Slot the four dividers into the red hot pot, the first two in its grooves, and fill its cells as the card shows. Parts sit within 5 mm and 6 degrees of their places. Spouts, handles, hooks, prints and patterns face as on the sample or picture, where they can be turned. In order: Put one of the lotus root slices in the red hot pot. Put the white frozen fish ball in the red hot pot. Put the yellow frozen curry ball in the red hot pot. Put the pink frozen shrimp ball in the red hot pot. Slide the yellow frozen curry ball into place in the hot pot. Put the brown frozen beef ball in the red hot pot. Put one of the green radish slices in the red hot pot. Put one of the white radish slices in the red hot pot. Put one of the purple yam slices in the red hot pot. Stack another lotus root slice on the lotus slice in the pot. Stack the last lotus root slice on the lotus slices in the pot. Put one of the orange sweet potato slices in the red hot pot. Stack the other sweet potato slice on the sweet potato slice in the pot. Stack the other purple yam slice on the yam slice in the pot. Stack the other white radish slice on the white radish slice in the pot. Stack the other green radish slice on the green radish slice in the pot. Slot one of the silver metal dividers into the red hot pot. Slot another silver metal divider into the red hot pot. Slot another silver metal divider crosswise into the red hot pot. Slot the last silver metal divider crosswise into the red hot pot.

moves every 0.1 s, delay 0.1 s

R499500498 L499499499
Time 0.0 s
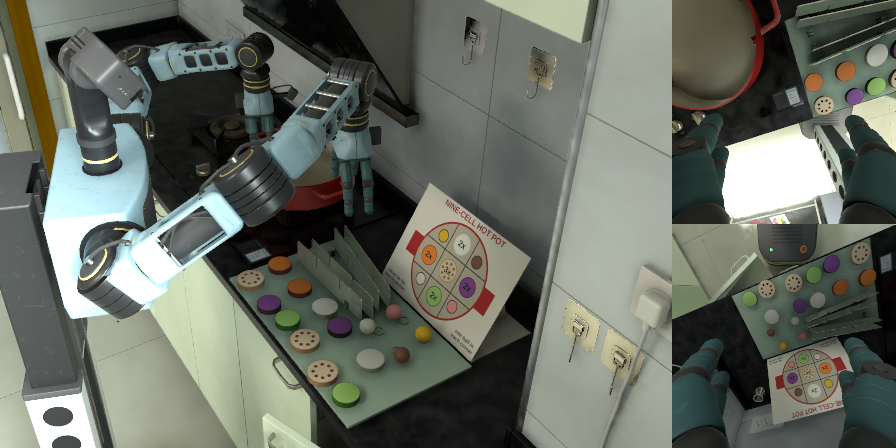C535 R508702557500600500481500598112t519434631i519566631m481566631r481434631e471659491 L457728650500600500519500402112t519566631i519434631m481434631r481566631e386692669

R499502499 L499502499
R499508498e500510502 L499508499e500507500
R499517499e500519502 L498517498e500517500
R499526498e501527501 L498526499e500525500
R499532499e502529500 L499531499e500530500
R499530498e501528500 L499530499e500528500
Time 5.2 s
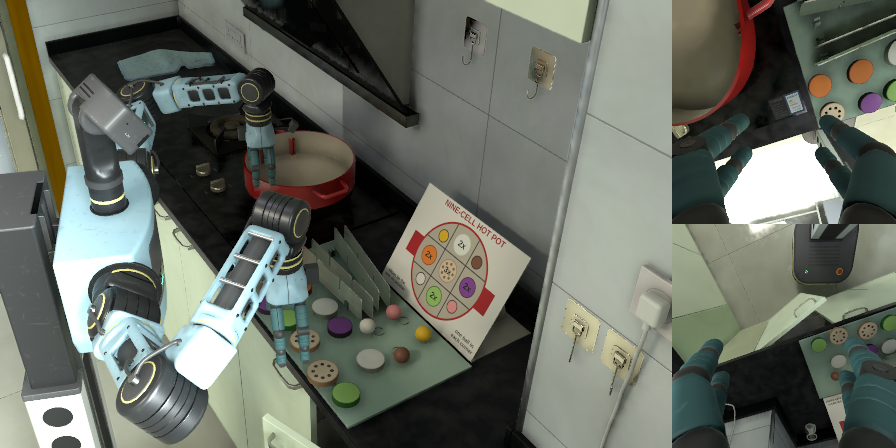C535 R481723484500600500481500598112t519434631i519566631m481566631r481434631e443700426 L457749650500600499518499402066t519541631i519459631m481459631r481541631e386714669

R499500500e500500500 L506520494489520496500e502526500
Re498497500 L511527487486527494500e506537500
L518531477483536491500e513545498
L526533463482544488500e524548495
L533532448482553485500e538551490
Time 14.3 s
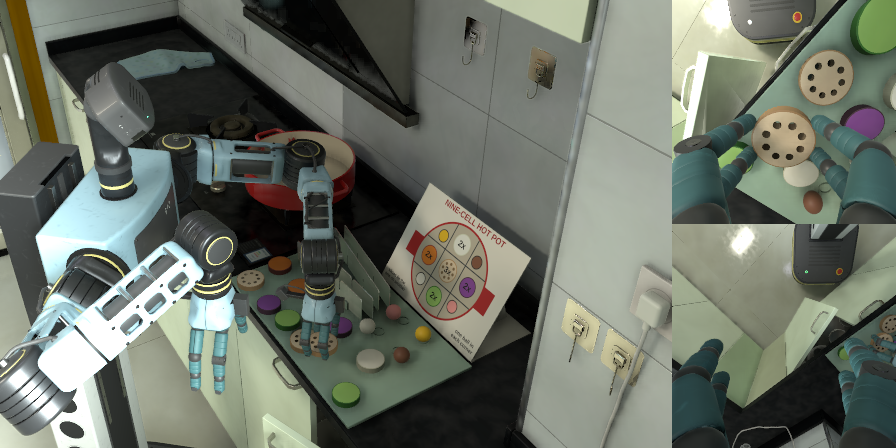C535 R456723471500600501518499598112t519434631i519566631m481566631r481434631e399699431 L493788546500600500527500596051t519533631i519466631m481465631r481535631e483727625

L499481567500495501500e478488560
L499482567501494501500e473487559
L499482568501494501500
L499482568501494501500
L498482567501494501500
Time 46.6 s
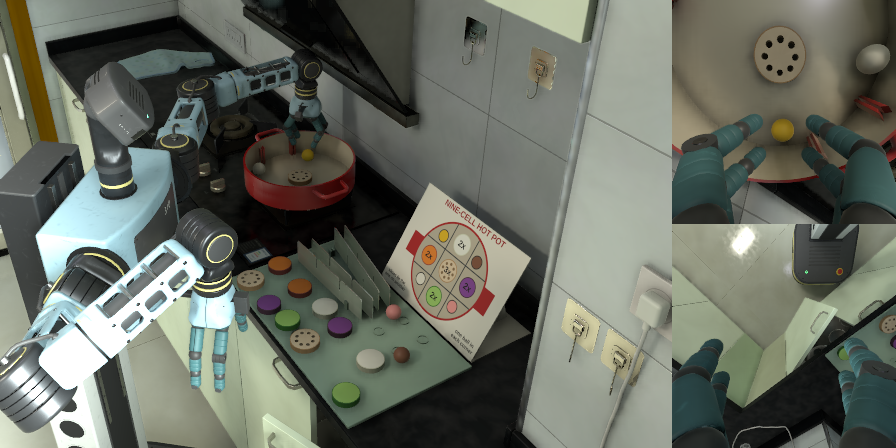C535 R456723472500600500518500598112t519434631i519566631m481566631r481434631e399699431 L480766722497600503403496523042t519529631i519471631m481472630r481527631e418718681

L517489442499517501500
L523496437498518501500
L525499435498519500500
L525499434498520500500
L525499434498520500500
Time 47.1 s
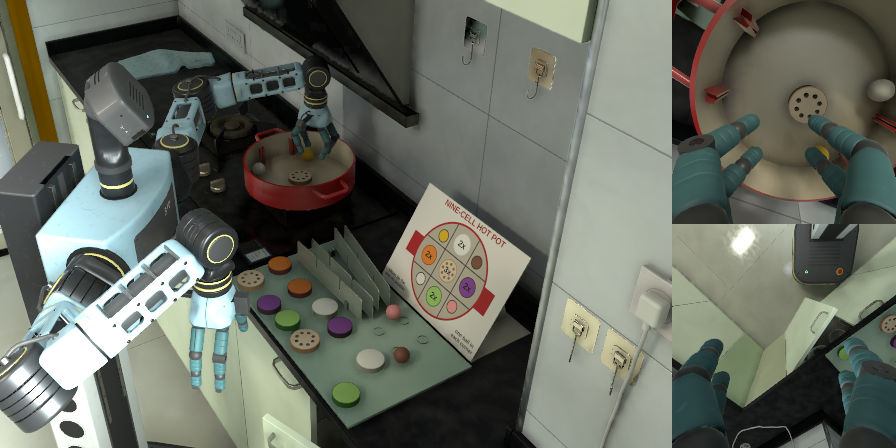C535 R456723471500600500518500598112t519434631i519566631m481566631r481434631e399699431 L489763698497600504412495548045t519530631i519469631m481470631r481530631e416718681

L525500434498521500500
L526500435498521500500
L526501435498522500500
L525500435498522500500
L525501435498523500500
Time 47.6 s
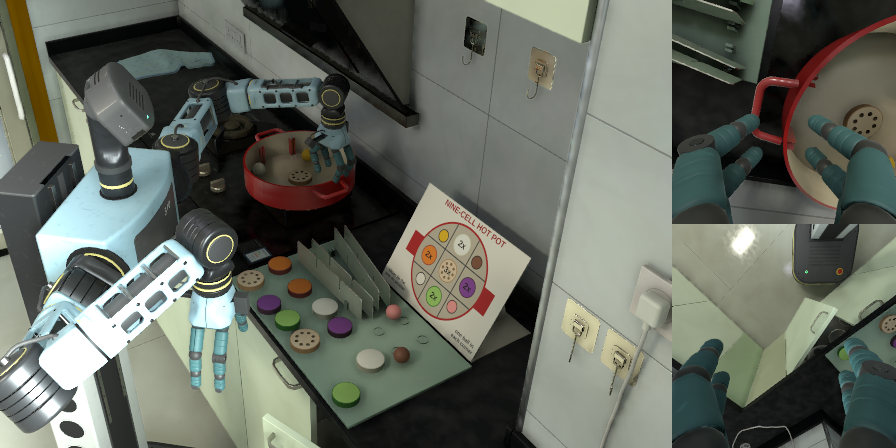C535 R456723471500600500518500598112t519434631i519566631m481566631r481434631e399699431 L500763670497600503431496572045t519530631i519469631m481470631r481530631e425718681

L525501435498523500500
L525502436498523500500
Re501500500 L525502436498523500500e543500483
L525502436498522499500
L525502436498522499500
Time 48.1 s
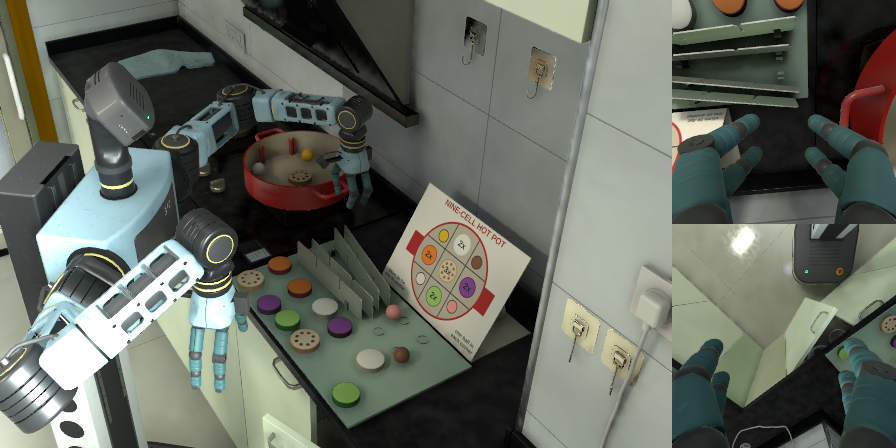C535 R456723471500600500518500598112t519434631i519566631m481566631r481434631e399699431 L511763643497600502459497591045t519530631i519469631m481470631r481530631e442719676

L524503437499522499500
L524504437499522499500
L525504437499522499500
L525503436499521499500
L525503436499521499500e540499456
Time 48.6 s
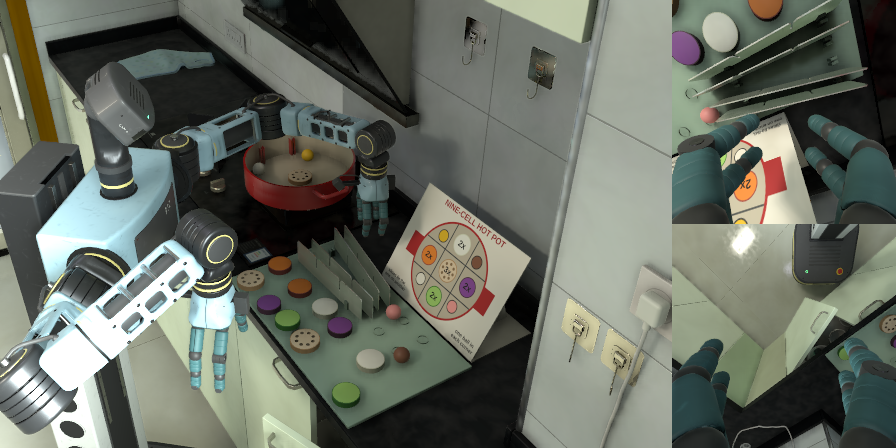C535 R456723471500600500518500598112t519434631i519566631m481566631r481434631e399699431 L523765616498600501490498600045t519530631i519469631m481470631r481530631e461719664

L524503437499520499500e537499452
L524507438499520499500e533499450
L523513440499521499500
L521525447499521499500
L517540458499520499500
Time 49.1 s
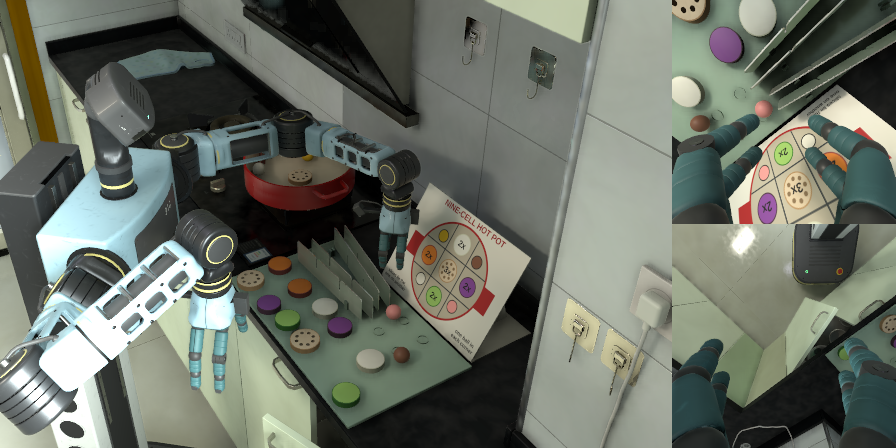C535 R456723471500600500518500598112t519434631i519566631m481566631r481434631e399699431 L534768590499600501521499598045t519530631i519469631m481470631r481530631e477719643

L511550472499518498500
L506553486499515498500
L502547496499511498500
L500535501499507499500
L499521502
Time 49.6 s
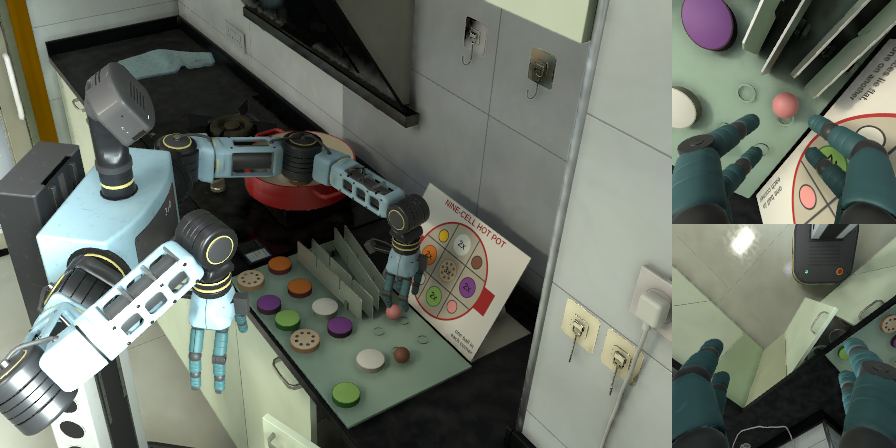C535 R456723471500600500518500598112t519434631i519566631m481566631r481434631e399699431 L538788580500600501543500590045t519530631i519469631m481470631r481530631e481727631

L499510501
hold
hold
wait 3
L499500502
L499500503
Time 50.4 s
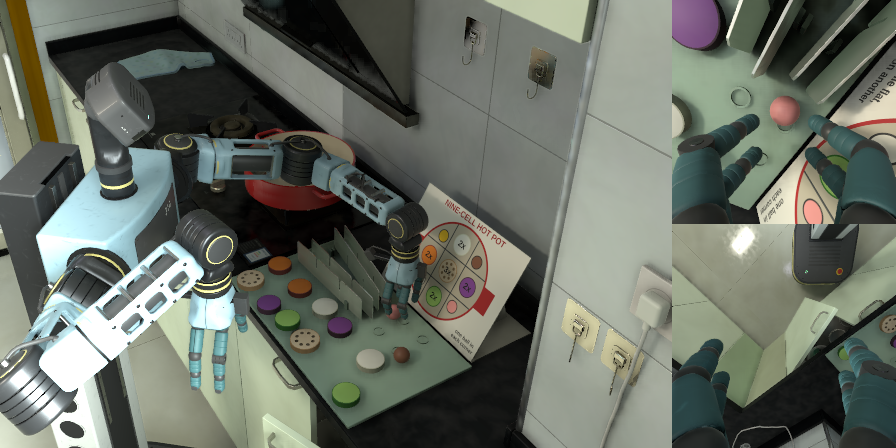C535 R456723471500600500518500598112t519434631i519566631m481566631r481434631e399699431 L538792580500600500545500590045t519530631i519469631m481470631r481530631e481730631

L499500503
hold
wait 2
L499503501
L499506500
L498513500e501503496
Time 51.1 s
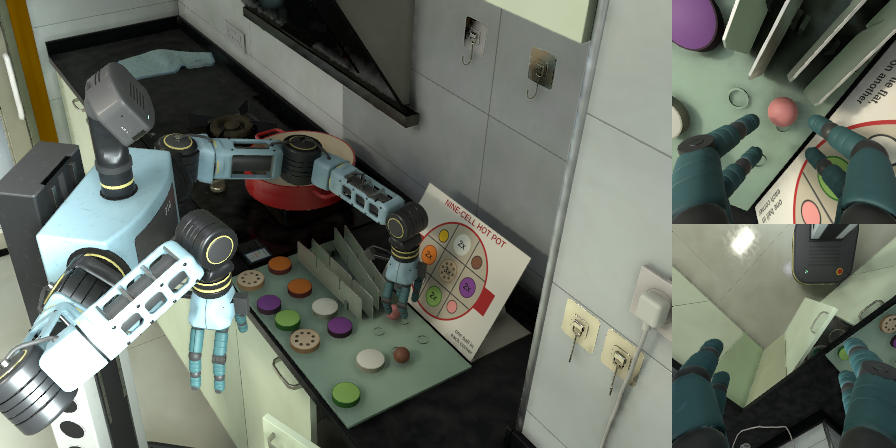C535 R456723471500600500518500598112t519434631i519566631m481566631r481434631e399699431 L538792580500600500544500590045t519530631i519469631m481470631r481530631e481730631

L498517500e500503497
L498516501e500505497
L499512501e500505497
L499507500
hold
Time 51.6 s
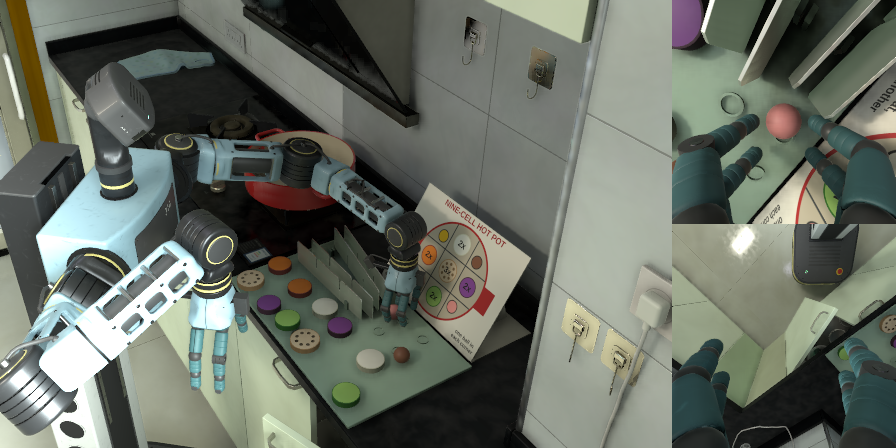C535 R456723471500600500518500598112t519434631i519566631m481566631r481434631e399699431 L538798580500600500544500590045t519530631i519469631m481470631r481530631e481732630

hold
Lt500495500i500505500m500505500r500495500
L499499501
Lt500495500i500505500
Lt500496500i500505500m500505500r500496500
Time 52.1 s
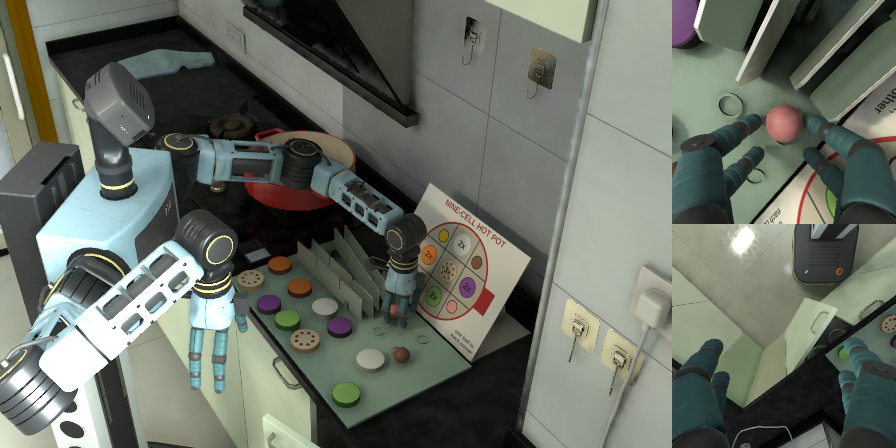C535 R456723471500600500518500598112t519434631i519566631m481566631r481434631e399699431 L538799580500600500544500590039t519527631i519472631m481473631r481527631e481732630

Lt500498500i500504499
Lt500498500i500503500
Li500504499r500498500
hold
L499499501t500497499i500505499m500502499r500498499
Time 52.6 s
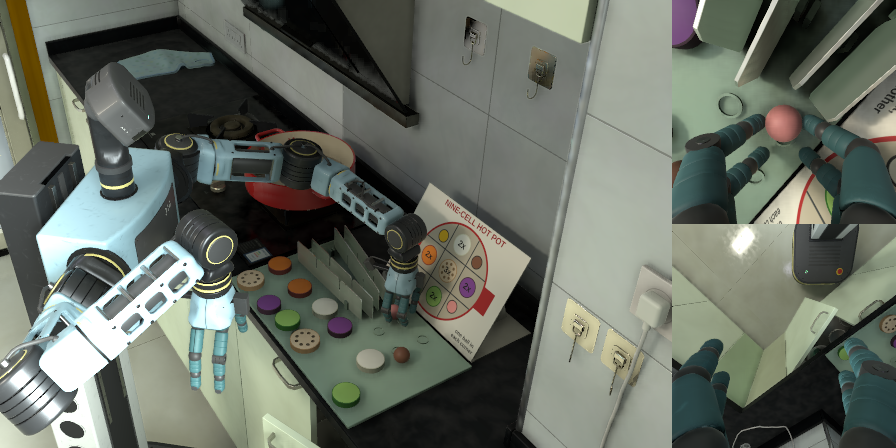C535 R456723471500600500518500598112t519434631i519566631m481566631r481434631e399699431 L538799580500600500544500590033t519524631i519475631m481477631r481523631e481732630

L499494501i500504499
L499486501
L499472500500498500500m500501500r500499500
L499459501500494500500
L497446504500488500500
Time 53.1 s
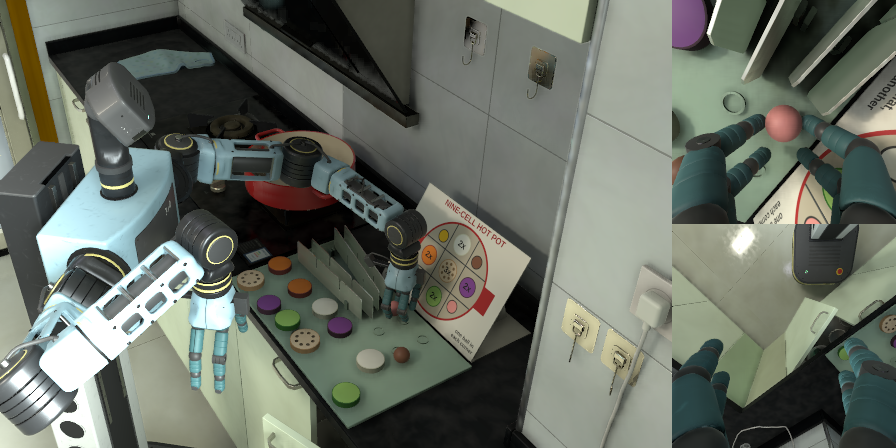C535 R456723471500600500518500598112t519434631i519566631m481566631r481434631e399699431 L538795580500600500544500590032t519524631i519476631m481479630r481521630e481730631

L494441509499483500500
L488445518499480500500e494476523
L482454527499478500500e489480531
L476467536500477500500
L472477543500477500500
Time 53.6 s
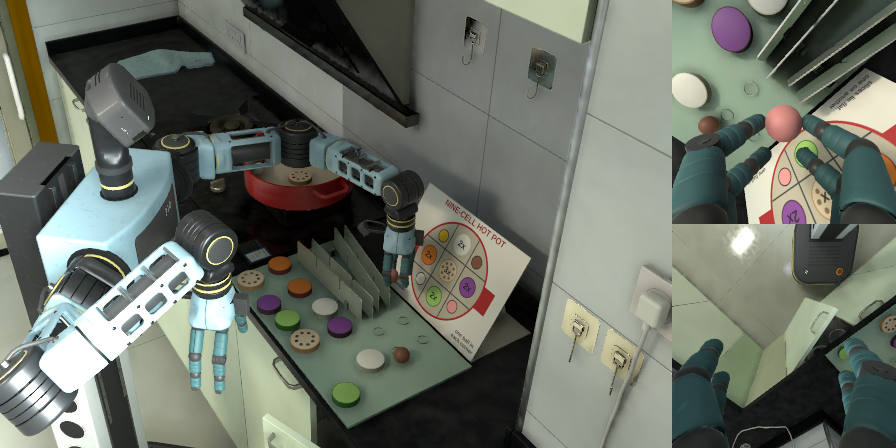C535 R456723471500600500518500598112t519434631i519566631m481566631r481434631e399700431 L535773585501600499522500598032t519524631i519476631m481479630r481521630e479721639

L469486549500477500500
L468491551499477500500
L467494551499477501500
L467494550499477501500
L468494549499477501500
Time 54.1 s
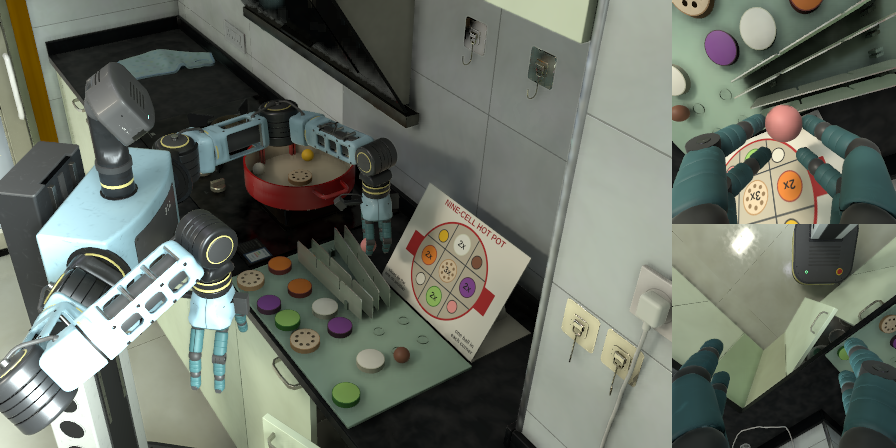C535 R456723471500600500518500598112t519434631i519566631m481566631r481434631e399699431 L522766604503600499489502599032t519524631i519476631m481480630r481521630e467720658

L468495549499477501500
L469495548499477501500
L468495548500477501500
L469495548500477501500
L469495548499477501500
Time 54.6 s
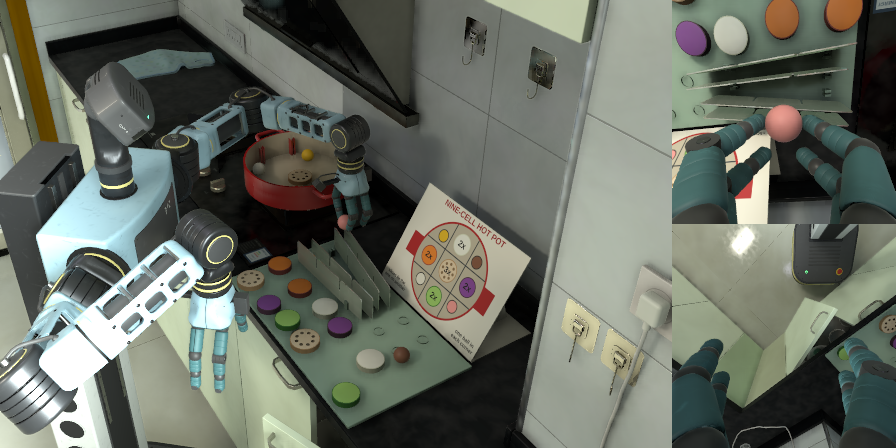C535 R456723471500600500518500598112t519434631i519566631m481566631r481434631e399699431 L511764622503600498460503591032t519524631i519476631m481480630r481521630e448719673

L469495548499477501500
L468495548499477500500
L467496549499477500500
L467496549499477500500e449500508
L467497551499477501500e451502504
